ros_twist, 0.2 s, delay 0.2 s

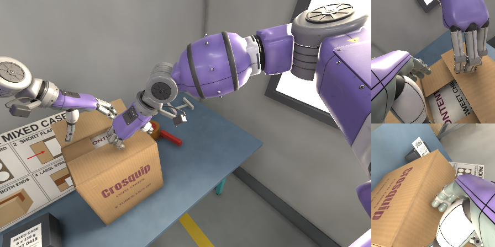R 518 -49 295, 43 -8 -90, -9 99 -13, 74, tips 15 2 124, 20 92 125, 4 92 125, -13 93 121. L 585 53 317, 1 -1 -100, -24 97 -1, 96, tips 15 23 117, 21 -112 121, 4 -114 122, -12 -113 118. Base. Head -25 42. Camera 128 -35 676, 68 -31 -67, -42 -91 0

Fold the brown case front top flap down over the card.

right_twist: {linear: {x: 0.000, y: 0.000, z: 0.000}, angular: {x: 0.00, y: 0.00, z: 0.00}}
right_gripper: {position: 0.074}
right_thumb: {thumb_x: 0.000, thumb_y: 0.000, thumb_z: 0.000}
right_index: {index_x: 0.000, index_y: 0.000, index_z: 0.000}
right_middle: {middle_x: 0.000, middle_y: 0.000, middle_z: 0.000}
right_ring: {ring_x: 0.000, ring_y: 0.000, ring_z: 0.000}
left_twist: {linear: {x: 0.040, y: 0.039, z: 0.042}, angular: {x: 0.02, y: 0.12, z: 0.59}}
left_gripper: {position: 0.096}
left_thumb: {thumb_x: -0.001, thumb_y: -0.029, thumb_z: 0.015}
left_index: {index_x: 0.000, index_y: 0.014, index_z: 0.000}
left_middle: {middle_x: 0.000, middle_y: 0.031, middle_z: -0.002}
left_ring: {ring_x: 0.000, ring_y: 0.037, ring_z: -0.001}
cmd_vel: {linear: {x: 0.000, y: 0.000}, angular: {z: 0.00}}
head: {pan: 0.00, tilt: 0.00}
